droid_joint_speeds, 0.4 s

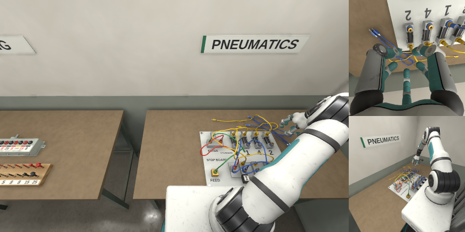R joints 51 53 69 13 55 -89, 523 -505 208, 18 7 -98, 84 50 19, 48, tips 0 -32 146, 31 -10 147, 19 26 147, -19 26 146, -31 -10 146. Torso joints 842. Base. Camera 19 184 934, 64 0 -77, 0 -100 0

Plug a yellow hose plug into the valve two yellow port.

[-0.06, -0.13, 0.05, -0.03, 0.09, 0.31, 0.76, 0.000, 0.014, 0.000, -0.017, 0.005, 0.001, -0.011, -0.015, 0.001, 0.010, -0.013, 0.000, 0.013, 0.005, 0.000, 0.000, 0.000, 0.000, 0.000]
